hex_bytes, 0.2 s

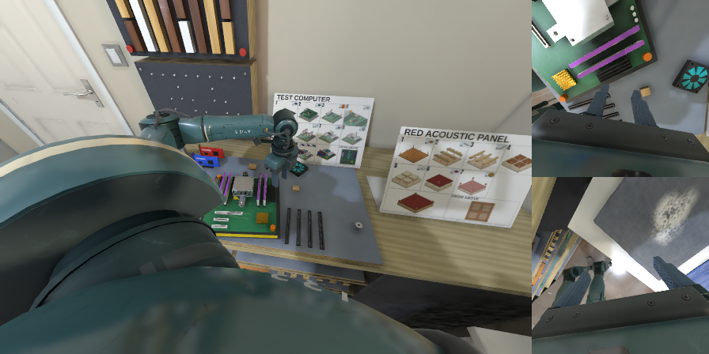R 503 331 -125, 0 100 0, 69 0 -72, 110. L 49 436 433, 0 100 1, 67 -1 74, 40. Base. Head 46 44. Camera 547, 0 70 71, 100 0 0

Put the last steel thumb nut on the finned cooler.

80080080080080080000062086F845805805630A1F800800800800800
